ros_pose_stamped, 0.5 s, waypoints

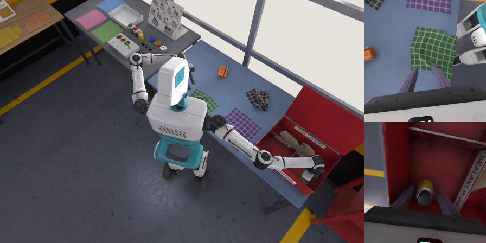R -23 -844 42, -8 -16 -98, 89 -46 0, 74. L 437 44 152, -6 -26 -97, -97 22 0, 50. Base. Camera -556 -314 1489, 44 21 -87, 30 -95 -8
right_pose: {position: {x: -0.0232, y: -0.8443, z: 0.0422}, orientation: {x: 0.852, y: 0.516, z: -0.075, w: 0.046}}
right_gripper: {position: 0.0744}
left_pose: {position: {x: 0.4372, y: 0.0435, z: 0.1518}, orientation: {x: 0.617, y: -0.776, z: 0.082, w: 0.103}}
left_gripper: {position: 0.0497}
base: {forward: 0.0000, left: 0.0000, turn_left: 0.000}

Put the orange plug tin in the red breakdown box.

right_pose: {position: {x: 0.0007, y: -0.8192, z: 0.1455}, orientation: {x: 0.852, y: 0.516, z: -0.075, w: 0.046}}
left_pose: {position: {x: 0.4371, y: 0.0439, z: 0.1517}, orientation: {x: 0.617, y: -0.776, z: 0.082, w: 0.104}}
base: {forward: 0.0000, left: 0.0001, turn_left: 0.000}
